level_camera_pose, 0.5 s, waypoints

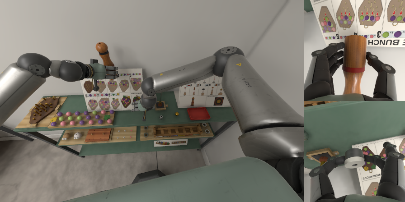R -53 559 418, -17 88 45, -99 -16 -5, 39, tips 0 -29 129, 23 78 145, 0 28 130, -23 77 145. L -242 333 514, 25 53 81, -96 0 29, 52, tips 0 36 145, 23 -31 146, 0 -33 146, -23 -30 146. Base. Camera 635, 0 76 65, 100 0 0
R487640354483588545401484495039t500500500i500500500m500500500r500500500 L440583378525553581404500529052t500500500i500500500m500500500r500500500 B500500500

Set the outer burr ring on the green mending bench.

R481657352483588544402483496037t500499500m500499500 L440583378525553581404500529037t500471493i500515497m500516496r500513497
